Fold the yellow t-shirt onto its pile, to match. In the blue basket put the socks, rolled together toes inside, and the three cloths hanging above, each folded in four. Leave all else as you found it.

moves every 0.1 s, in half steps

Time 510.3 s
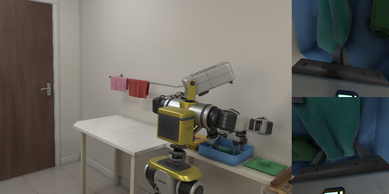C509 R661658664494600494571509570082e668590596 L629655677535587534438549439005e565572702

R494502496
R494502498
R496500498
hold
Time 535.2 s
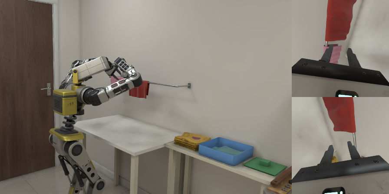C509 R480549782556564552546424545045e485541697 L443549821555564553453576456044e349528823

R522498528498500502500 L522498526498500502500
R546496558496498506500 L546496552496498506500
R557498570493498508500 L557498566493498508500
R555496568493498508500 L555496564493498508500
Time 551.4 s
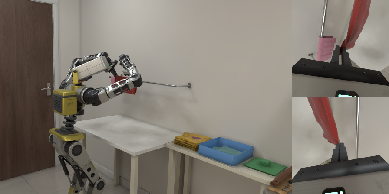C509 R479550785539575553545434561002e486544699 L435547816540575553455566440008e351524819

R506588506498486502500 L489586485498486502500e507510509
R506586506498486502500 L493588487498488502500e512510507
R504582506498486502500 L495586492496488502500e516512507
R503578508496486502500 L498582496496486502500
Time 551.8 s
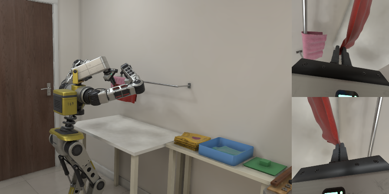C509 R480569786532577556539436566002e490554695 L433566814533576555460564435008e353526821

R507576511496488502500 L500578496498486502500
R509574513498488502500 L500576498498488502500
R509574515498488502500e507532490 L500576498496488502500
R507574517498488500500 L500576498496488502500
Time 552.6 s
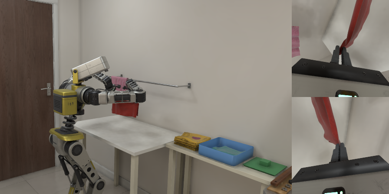C509 R483601793520580557527439575002e493570694 L433599813520579557473561425009e367535824

R512570527498488500500 L502576500498488500500
R512566525498488500500 L502570500498488502500
R510560523498490502500 L502564500498490502500
R509546519498492502500 L502550500498492500500e522522500
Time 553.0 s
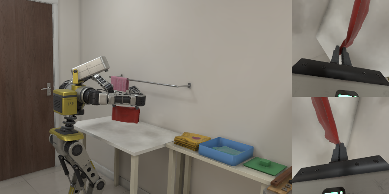C509 R486615798515581557521441578002e493577697 L434614813515580557479559422009e375543825

R507534515500494500500 L502538502498494500500e518518497
R504518506500496500500 L502520500e508508499
hold
hold
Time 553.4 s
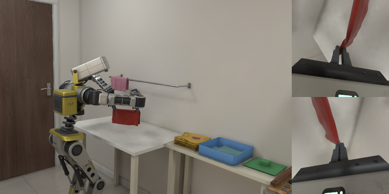C509 R487620800513581557519442579002e492579698 L434620813513581557481559421009e377545824

hold
hold
hold
hold
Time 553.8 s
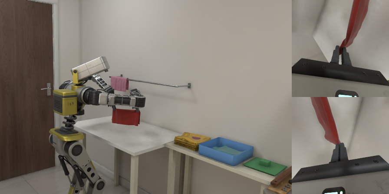C509 R487620800513581557519442579002e492579698 L434619813513581557481559421009e377545824

hold
hold
hold
hold
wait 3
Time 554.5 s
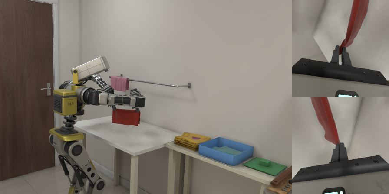C509 R487619800513581557519442579002e492579698 L434619813513581557481559421009e377545824

R500510496 L498512496
R499522490 L497524490
R497534482502500498500 L495534482
R496538478502502498500 L492538477
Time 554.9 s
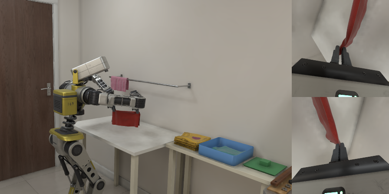C509 R487624798513581557518441579002e493581696 L434624811513581557481559421009e379547824

R494540471 L490540473
R492538469502500500500 L492538469
R493536465e500510468 L493534465502500500500
R493532463 L491530463
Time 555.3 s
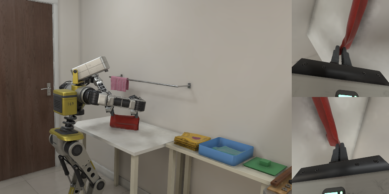C509 R485632792514580558519440578002e493585689 L432632804513581558481559422009e385552822

R491528461502500498500 L489530461502500498500
R489530459 L489530459
R489528459502500500500 L491528459502500500500
R491530459502500500500 L491528459
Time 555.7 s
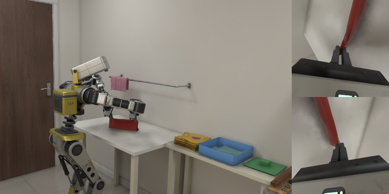C509 R483638783514579559518439577002e492587681 L430638796514580559482561423009e392557817

R491530461 L491530459502500500500
R491532463 L491532461
R491532463 L491532463e530524468
R491534463 L491534463
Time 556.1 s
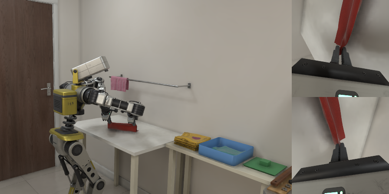C509 R481645775514579560518439577002e491590673 L428645788514579560482562423009e399562812

R491534463 L491534463
R491534463 L491532463
R493534463 L491532463
R491532463 L491532463498500500500
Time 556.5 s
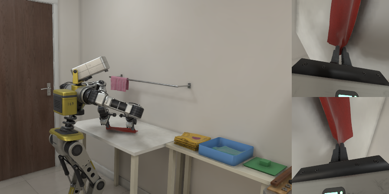C509 R479652767514579560518439577002e489592666 L426652780514579560482561423009e405569805

R493530465498500502500 L491530465496500500500
R492526467496500502500 L492526467496500502500
R494522473 L494522471496500502500
R495516480496500500500 L495516480496500502500
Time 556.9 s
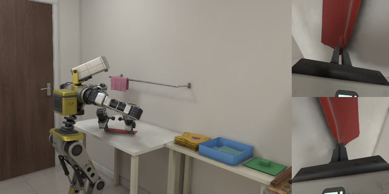C509 R478657760514580558519440578002e488592662 L424658773513580558481559422009e407575801

R497508490 L497508490
hold
hold
R500500500
R500500500500500500514 L500500500500500500510
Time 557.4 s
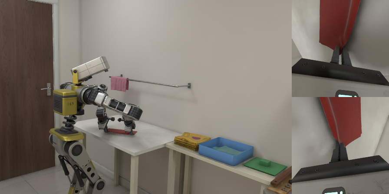C509 R477659759514581557519441579002e487592661 L424659771513581557481558421009e408576800

R500500498 L500500498500500498507
R500498494500500502513 L500498496500500498515
R499494492 L498496494
R497496488500500500503 L499494490500500500511
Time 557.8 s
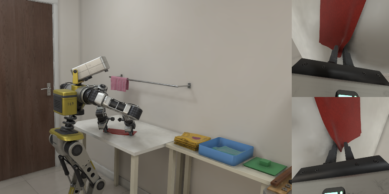C509 R477658758513581557519441579024e487592660 L424658771514581557482559421016e408576800

R497494488498500500500 L497492486
R495494484496500502504 L495492484496500502514
R495490484494500502500 L495490484494500502500
R495482484492500501500 L497484486492500501500
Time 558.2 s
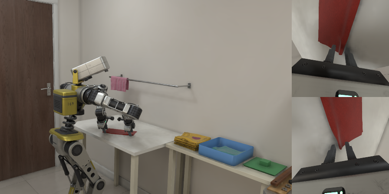C509 R476656755513582555519443580031e487590658 L423656767513582555481557420030e408576799

R499468490488500503500 L499468490488500503500
R500458496484500503500 L498458496484500505500
R500470500 L500470500
R500490502496500502500 L500490500496500500503
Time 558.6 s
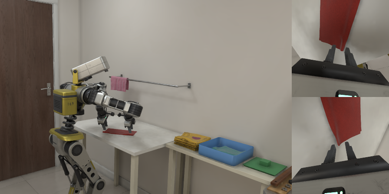C509 R476650753512587548520451585031e488587659 L423650766511587547480549415030e405571804

R500500500
hold
hold
hold
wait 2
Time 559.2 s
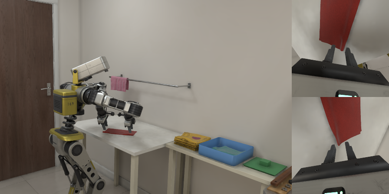C509 R476649753511587547521451585031e488587659 L423649766512587547480549415033e405571805

R494492504496506502503e507492515 L503492516496508504500
R485484507490514503505 L505484534491516507503
R477476510486522505500 L508476551485524507500e447458562
R471472512481528507500 L510472555481528509500e430458573
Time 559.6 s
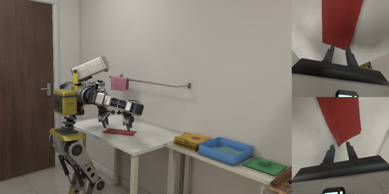C509 R473647755513590541530457585036e490586665 L424647772513591540470543415036e399566813

R467472512481532509500 L512472555481530509500
R465478511481532509503 L512478551481532509503
R463486511483534509500 L511486545485534509500
R461490513487534507500 L509490541487534507500
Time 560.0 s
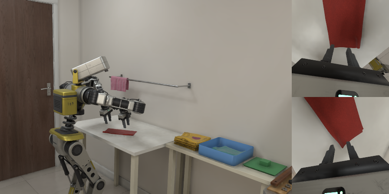C509 R466642757515596525552471580039e493586680 L426642783515596525448529420039e383561826

R457496511489536507500 L507494537491536507500
R455496511493536510500 L507496535493536510500
R451498508493536510500 L508498533493536510500
R449498508493536508503 L508498531493538508503
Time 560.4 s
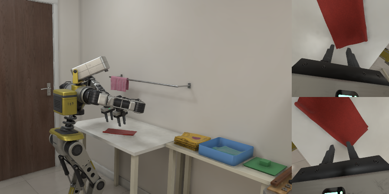C509 R456641759515598515573479565039e492589693 L428641790514598515427520435039e374561831

R447498508493536508500 L506498527493538508500
R449498508493538508500 L504498522495536508500e481496507
R451500510493538508500 L505498516495536508500e488498505
R453500511495536508500 L505500512493538508500e492502503
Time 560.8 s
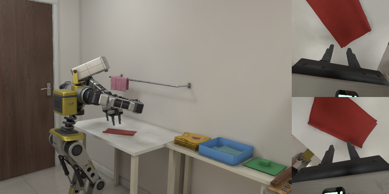C509 R445640761512599506589486543042e488592706 L429640795511599507411513456042e369560833

R457502513497536508500 L505502508495538508500
R459506513497536508500 L504506506497536508500
R461510515499538508500 L504510504499536508500
R459514515499538508503 L504514504500538506500
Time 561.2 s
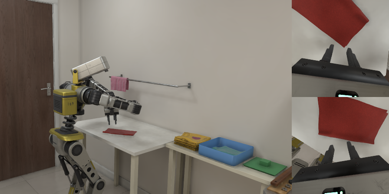C509 R436642764508600502598492518042e484596714 L430642797506600502402507482042e370562833

R461520517501538508500 L504518502500538506500
R463522517502536506500 L504522500500536506500
R469524516500534506500e483518519 L504524498500534506500
R473522514500530506500 L504524498500530506503
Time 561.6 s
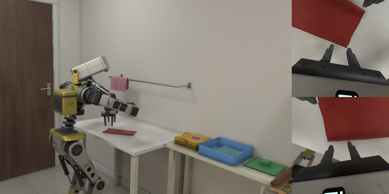C509 R428646767503600500600497491045e480601719 L431646797502600500400502509042e372565833

R477518510500524506500 L504520498500524504500
R483514509500518504500 L502514496500518502500
R492508505 L502508498500510502500
hold
